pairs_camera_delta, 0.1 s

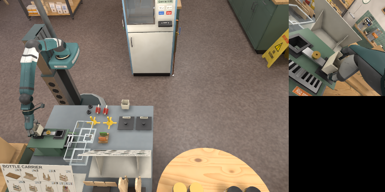R -733 237 1300, 5 64 76, -5 77 -64, 53, tips 15 12 124, 23 79 125, 7 80 125. Base. Camera 2067, -5 -64 -76

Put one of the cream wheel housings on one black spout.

position x=+0 y=+2 z=+2 rotation rx=-0.1 ry=+0.0 rz=-0.1 grip=-15 thumb thumb_x=+1 thumb_y=+21 thumb_z=-3 index index_x=-1 index_y=-10 index_z=-1 middle middle_x=+0 middle_y=-10 middle_z=-2 | base forward=+0 left=+0 turn_left=+0.0
